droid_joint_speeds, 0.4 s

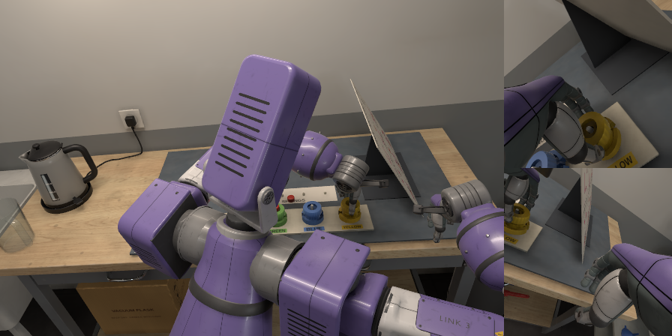R joints 112 89 -74 127 81 -63 24, 441 -303 123, 1 0 -100, 96 30 1, 32, tips 15 24 125, 24 70 125, 6 70 126, -10 40 66. L joints 128 4 -102 98 67 -96 120, 499 -64 71, 0 0 -100, -90 -44 0, 48, tips 16 -15 124, 24 -78 125, 6 -78 125, -10 -41 65. Torso joints 410. Base. Camera -308 -353 855, 63 50 -59, 54 -83 -12

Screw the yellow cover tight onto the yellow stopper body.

[0.00, 0.00, 0.00, 0.00, 0.00, 0.01, 0.00, 0.66, 0.000, 0.000, 0.000, 0.000, 0.000, 0.000, 0.000, 0.000, 0.000, 0.000, 0.000, 0.000, 0.01, 0.64, -0.05, 0.43, -0.23, 1.31, -1.84, 0.67, 0.000, -0.031, -0.007, -0.001, 0.018, -0.002, 0.000, 0.017, -0.004, 0.000, 0.000, -0.007, 0.001, 0.000, 0.000, 0.000]
